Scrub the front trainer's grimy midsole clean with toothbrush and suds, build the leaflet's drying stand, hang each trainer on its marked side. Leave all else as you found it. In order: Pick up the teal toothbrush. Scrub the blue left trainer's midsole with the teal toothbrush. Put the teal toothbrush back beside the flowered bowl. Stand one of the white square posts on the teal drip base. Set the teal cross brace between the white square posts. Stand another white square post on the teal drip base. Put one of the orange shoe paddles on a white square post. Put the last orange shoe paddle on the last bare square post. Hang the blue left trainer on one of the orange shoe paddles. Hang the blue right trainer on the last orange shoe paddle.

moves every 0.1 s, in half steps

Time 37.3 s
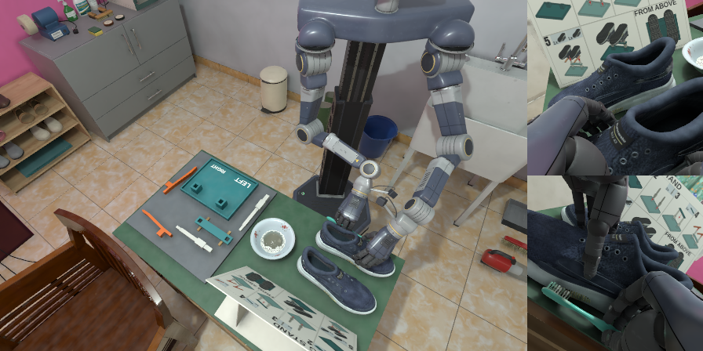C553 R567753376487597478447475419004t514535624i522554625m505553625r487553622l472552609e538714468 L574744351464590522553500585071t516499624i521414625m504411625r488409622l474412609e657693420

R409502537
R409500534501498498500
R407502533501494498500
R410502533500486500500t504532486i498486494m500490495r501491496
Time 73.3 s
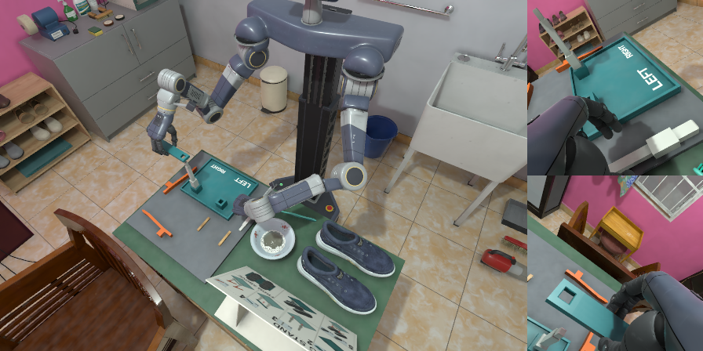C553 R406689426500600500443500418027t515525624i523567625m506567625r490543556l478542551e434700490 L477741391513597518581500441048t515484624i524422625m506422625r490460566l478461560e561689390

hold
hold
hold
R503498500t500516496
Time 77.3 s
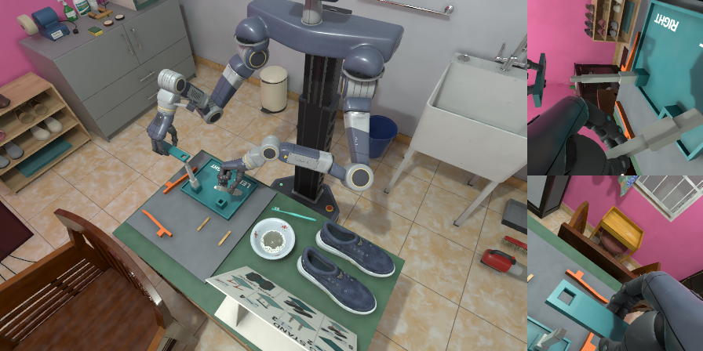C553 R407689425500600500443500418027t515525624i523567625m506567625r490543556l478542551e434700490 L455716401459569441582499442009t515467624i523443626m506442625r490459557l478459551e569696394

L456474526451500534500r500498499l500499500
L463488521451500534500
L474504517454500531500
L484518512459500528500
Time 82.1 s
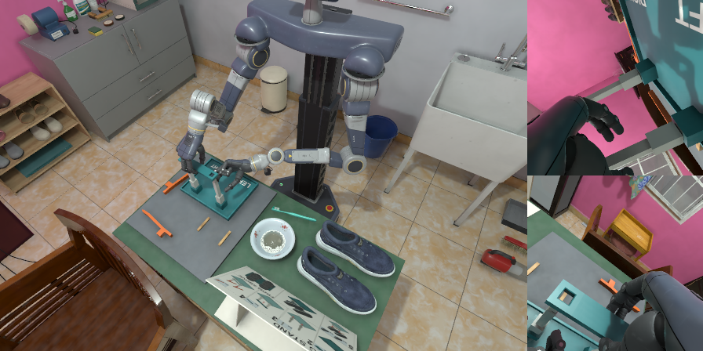C553 R431701413500600501443501418027t514525624i523567625m506567625r490543556l478542551e444707486 L450724409442523422581505441044t515483624i524424625m506424625r490460560l478459554e577719432

R504506501 L542472540524484503500i499496500r500500503e523508547
L555460525536478505500r500500502l500500503e527502521
L568452501544472507500r500500502l500500502e529496494
L578452475547470507500r500500502e532490475
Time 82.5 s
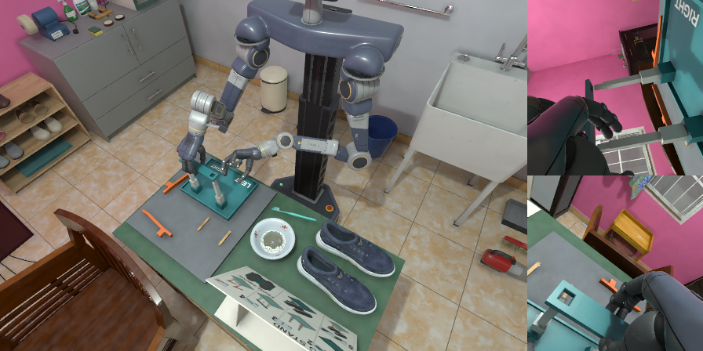C553 R431702413500600500443500418027t514525624i524567625m506567625r490543556l478542551e445708487 L463716413454543422589523460048t515485624i524422625m506422625r490460563l478460558e583720437

L582454455544470507500r500500502e535486472
L581462441542472507500r500500502l501500501e537486474
L578470433540474506500r500500502e537484476
L577476427536476505500e537482482
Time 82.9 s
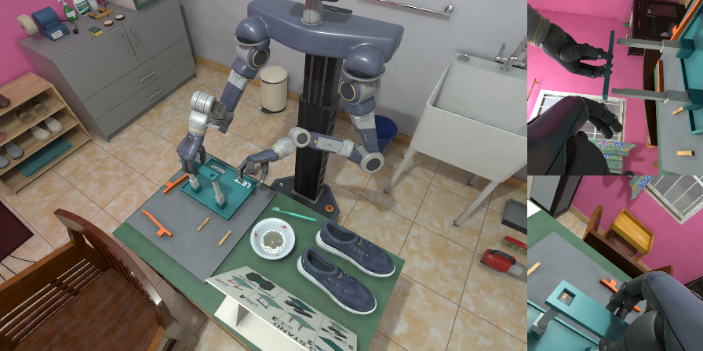C553 R431702413500600500443500418027t514525624i524567625m506567625r490543556l478542551e445708487 L481709399466565432593535488048t515485624i524422625m506422625r490460566l479461560e592717430

L574480424534478503500
L573486420533478505500
L571492422532478506500
L573496420531480504500
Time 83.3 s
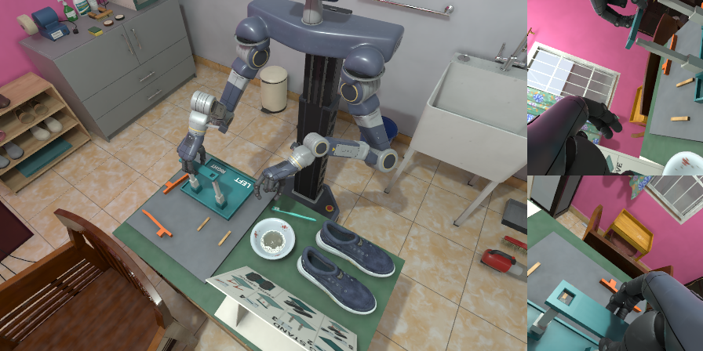C553 R431702413500600500443500418027t514525624i524567625m506567625r490543556l478542551e445708487 L497708382474579445591539513048t515485624i524422625m506422625r490460566l479461560e601712426

L571500419531480504500
L570502420530480505500
L570504420531480504500
L571504422533480505500
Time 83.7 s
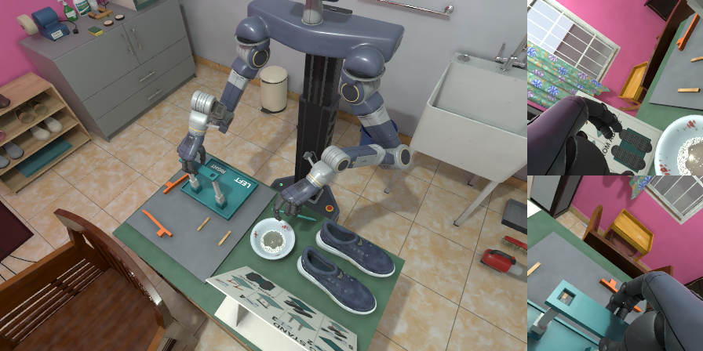C553 R432702413500600500443500418027t514525624i524567625m506567625r490543556l478542551e445708487 L512709364479590462587535535048t515485624i524422625m506422625r490460566l479461560e610705421

L572504424533478505500
L569502430530478505500
L560498441527482505500
L544496459521486503500
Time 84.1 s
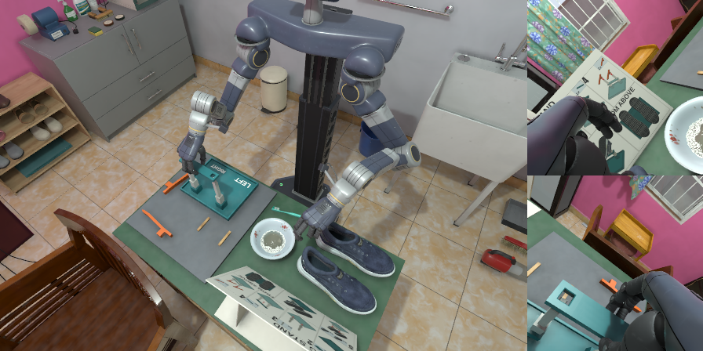C553 R432702413500600500443500418027t514525624i524567625m506567625r490543556l478542551e445708487 L526709350479596481579528555048t515485624i524422625m506422625r490460566l479461560e614699417

L528496477514490502500
L514496491
hold
L500498503
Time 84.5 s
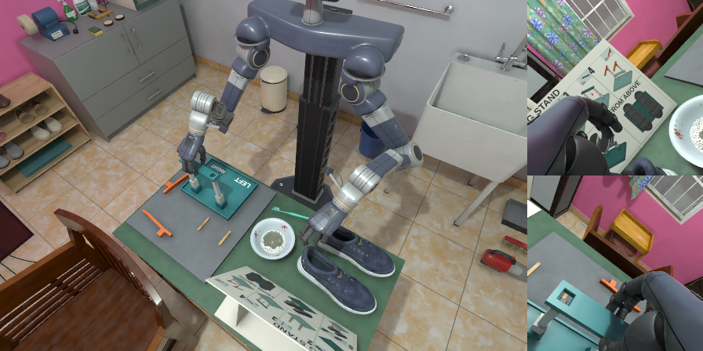C553 R432702413500600500443500418027t514525624i524567625m506567625r490543556l478542551e445708487 L529709347479597484577526558048t515485624i524422625m506422625r490460566l479461560e615697415

hold
L500500503500500500500
hold
R499498504
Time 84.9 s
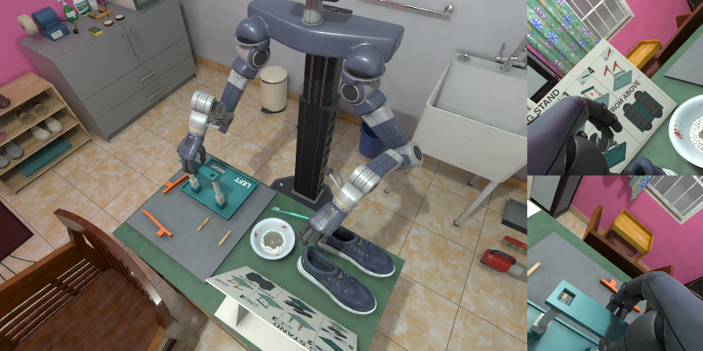C553 R432702413500600501443500418027t514525624i524567625m506567625r490543556l478542551e445708487 L529709347479597484577526558048t515485624i524422625m506422625r490460566l479461560e615697415

hold
L500498503
hold
hold
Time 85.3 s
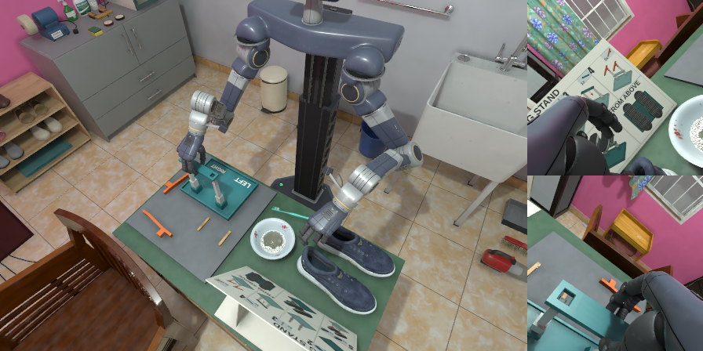C553 R431702413500600500443500418027t514525624i524567625m506567625r490543556l478542551e445708487 L529709347479597484577526558048t515485624i524422625m506422625r490460566l479461560e615697415

R499508502
R499518502
R499528502t502516496i498492498m500491497
R499532502
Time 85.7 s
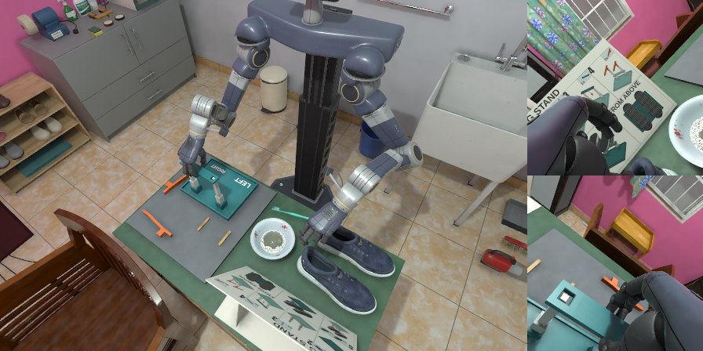C553 R431706413500600501443501418027t515525624i523567625m506567625r490543556l478542551e447709489 L529709347479597484577526558048t515485624i524422625m506422625r490460566l479461560e615697415

R500534503
R500532503
R500518503
hold
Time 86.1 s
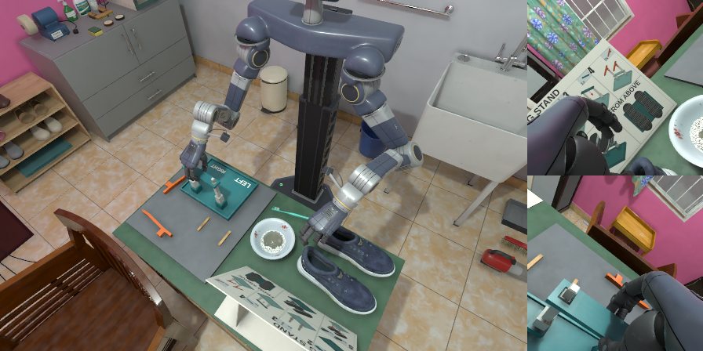C553 R431712413500600500443500418027t515525624i523567625m506567625r490543556l478542551e450712492 L529709347479597484577526558048t515485624i524422625m506422625r490460566l479461560e615697415

R500500503
hold
R500502503
R500518503
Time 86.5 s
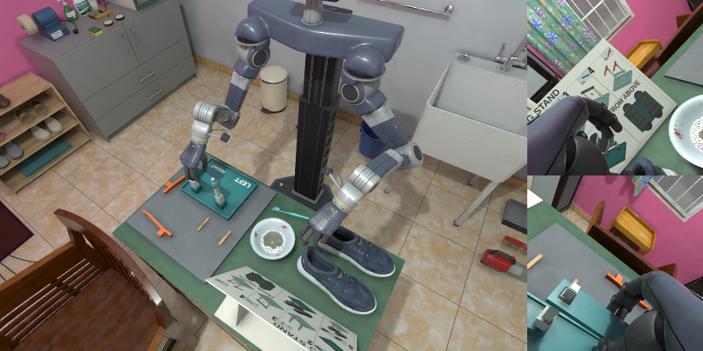C553 R431713413500600500443500418027t515525624i523567625m506567625r490543556l478542551e451713492 L529709347479597484577526558048t515485624i524422625m506422625r490460566l479461560e615697415

R500538503
R502552501497498500500
R502558501
R499558504500498500500
